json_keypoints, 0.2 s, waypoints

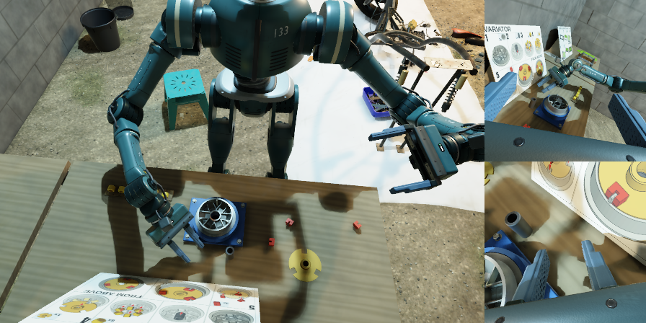R 619 -122 902, 42 60 -68, 82 -57 0, 40. L 485 290 1186, 28 -96 -7, -94 -28 18, 110. Base. Camera 858 13 1703, -55 -3 -83, -9 100 2
{"right": {"points": [568.7, -194.2, 983.8, 594.7, -105.1, 902.0, 643.8, -139.5, 902.1]}, "left": {"points": [451.8, 404.7, 1194.4, 423.6, 271.2, 1197.6, 546.1, 308.2, 1174.4]}, "base": [0.0, 0.0, 0.000]}

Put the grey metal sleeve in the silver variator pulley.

{"right": {"points": [570.7, -194.5, 998.7, 595.3, -104.7, 917.3, 644.7, -138.6, 916.8]}}
